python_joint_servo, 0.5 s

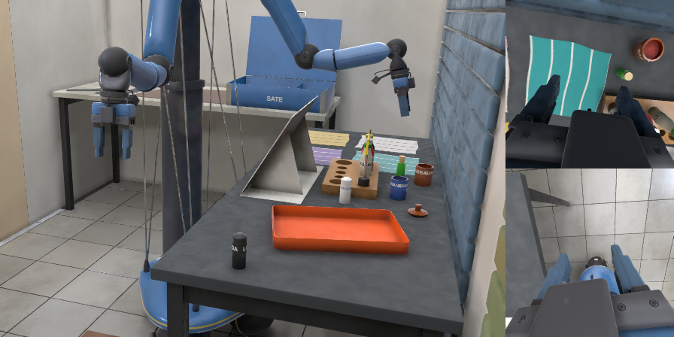R joints 56 16 91 0 -97 0, 355 -619 203, 10 -14 -99, -82 -57 0, 60. L joints 26 25 80 0 -90 -1, 582 462 220, 23 11 -97, 42 -91 0, 82. Torso joints 841. Base. Camera 1478 -1335 568, -64 71 -29, 73 68 4
right.servo_j([0.972, 0.277, 1.587, 0.004, -1.694, -0.003])
right.gripper.move(0.060)
left.servo_j([0.461, 0.433, 1.391, 0.009, -1.564, -0.026])
left.gripper.move(0.082)
torso.move(0.841)
base.move(0.000, 0.000, 0.000)

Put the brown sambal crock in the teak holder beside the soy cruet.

right.servo_j([0.971, 0.279, 1.583, 0.003, -1.691, -0.003])
left.servo_j([0.459, 0.434, 1.391, 0.008, -1.564, -0.025])
base.move(-0.026, 0.100, -0.266)
